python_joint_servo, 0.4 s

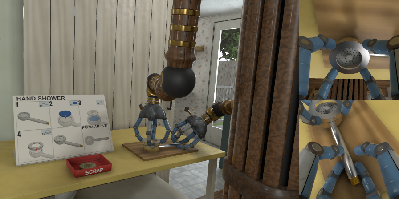R joints -24 3 21 70 52 -68 41, 574 3 44, 16 75 -64, 60 -59 -54, 39, tips 0 -29 179, 29 0 178, 0 30 179, -30 0 179. L joints -8 2 -3 90 0 -92 161, 544 156 72, -1 0 -100, 87 -49 -1, 85, tips 0 52 178, 52 0 178, 0 -52 178, -53 0 178. Torso joints 654. Camera -520 546 416, 94 -32 -13, -32 -95 6
right.servo_j([-0.411, 0.056, 0.365, 1.223, 0.904, -1.184, 0.710])
right.gripper.move(0.039)
right.move_thumb(0.000, -0.029, 0.179)
right.move_index(0.029, 0.000, 0.178)
right.move_middle(0.000, 0.030, 0.179)
right.move_ring(-0.030, 0.000, 0.179)
left.servo_j([-0.136, 0.033, -0.048, 1.568, 0.002, -1.605, 2.809])
left.gripper.move(0.085)
left.move_thumb(0.000, 0.052, 0.178)
left.move_index(0.052, 0.000, 0.178)
left.move_middle(0.000, -0.052, 0.178)
left.move_ring(-0.053, 0.000, 0.178)
torso.move(0.654)

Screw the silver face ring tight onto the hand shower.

right.servo_j([-0.411, 0.056, 0.365, 1.222, 0.904, -1.183, 0.710])
right.gripper.move(0.037)
right.move_middle(-0.005, 0.027, 0.178)
right.move_ring(-0.028, 0.003, 0.178)
left.servo_j([-0.135, 0.028, -0.046, 1.550, 0.002, -1.571, 2.815])
left.gripper.move(0.070)
left.move_thumb(0.000, 0.042, 0.175)
left.move_index(0.038, 0.000, 0.174)
left.move_middle(-0.001, -0.037, 0.174)
left.move_ring(-0.038, 0.000, 0.174)
